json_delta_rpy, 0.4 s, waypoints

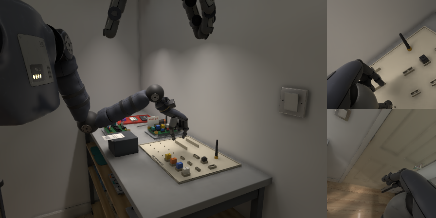R 400 -270 454, 0 0 -100, 100 0 0, 96, tips 15 -12 123, 21 106 124, 4 106 125, -13 107 122, -28 104 102. L 513 336 91, 0 1 -100, -91 -42 0, 19, tips 15 -22 124, 15 -70 126, 7 -43 74, -10 -40 66, -21 -39 60. Base. Camera 390 -574 414, 6 97 -21, 100 -6 0

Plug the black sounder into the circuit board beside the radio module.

{"right": {"position": {"x": -0.2, "y": 0.0, "z": -0.1}, "rotation": {"roll": 0.1, "pitch": 0.0, "yaw": 0.0}}, "left": {"position": {"x": 88.7, "y": -83.2, "z": -28.5}, "rotation": {"roll": -0.4, "pitch": -0.1, "yaw": -1.4}, "thumb": {"thumb_x": -0.1, "thumb_y": -0.6, "thumb_z": 0.1}, "index": {"index_x": 0.0, "index_y": 0.3, "index_z": 0.1}, "middle": {"middle_x": 0.0, "middle_y": 0.0, "middle_z": -0.5}, "ring": {"ring_x": -0.1, "ring_y": -0.1, "ring_z": 0.0}, "little": {"little_x": 0.3, "little_y": 0.1, "little_z": 0.1}}}
